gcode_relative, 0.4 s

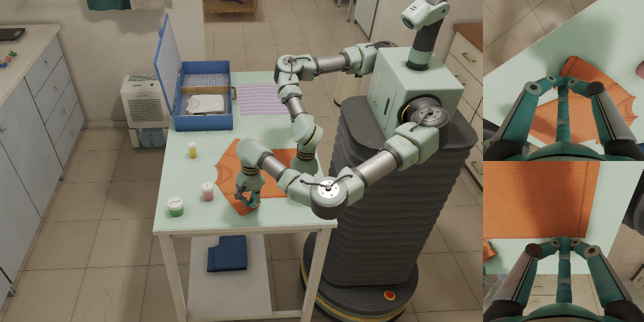R 367 128 879, 0 0 -100, -87 49 0, 2, tips 0 -7 148, 3 7 147, 12 -5 137. L 550 190 880, 0 0 -100, 100 4 0, 0, tips 0 8 147, 7 -4 147, -5 -4 148. Base. Camera 601 1084 1855, -2 -75 -66, -100 3 -1

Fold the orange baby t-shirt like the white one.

T1 G91 G1 X1.3 Y4.0 Z-0.2 A0.0 B0.0 C0.0 S60.9
T1 M100 (thumb) 0.0 -37.1 1.2
T1 M100 (index) 32.9 19.9 1.6
T1 M100 (middle) -32.1 18.3 0.2
T2 G91 G1 X3.1 Y-3.8 Z0.0 A-0.2 B-0.6 C0.0 S48.9
T2 M100 (thumb) 0.0 29.8 1.6
T2 M100 (index) 26.9 -15.2 2.4
T2 M100 (middle) -28.8 -16.4 2.5
